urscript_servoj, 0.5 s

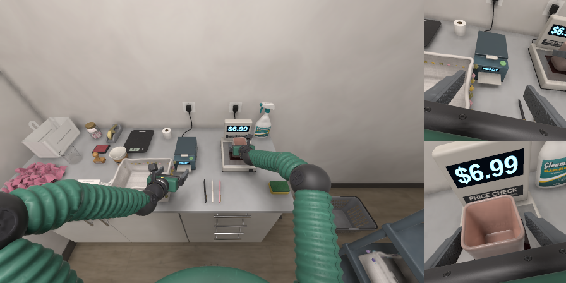R joints 15 64 29 77 40 -18 118, 801 -159 217, 82 4 -57, 5 -100 0, 102. L joints 49 25 53 141 9 -33 152, 551 171 311, 82 -12 -56, -14 -99 0, 104. Torso joints 731. Base. Head 0 45. Camera 116 1 931, 71 0 -70, 0 -100 0
servoj([0.2555, 1.1086, 0.5067, 1.3438, 0.6999, -0.3222, 2.0572]) # right
rq_move(19) # right
servoj([0.8622, 0.4375, 0.9192, 2.4607, 0.1576, -0.5758, 2.6529]) # left
rq_move(14) # left
set_torso([0.731])
set_base([0.000, 0.000, 0.0000])
set_head([0.0004, 0.7793])

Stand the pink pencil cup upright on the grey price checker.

servoj([0.3109, 1.0357, 0.5555, 1.4760, 0.6607, -0.3699, 2.0894]) # right
servoj([0.8635, 0.4360, 0.9204, 2.4624, 0.1570, -0.5764, 2.6540]) # left
set_head([0.0023, 0.7807])
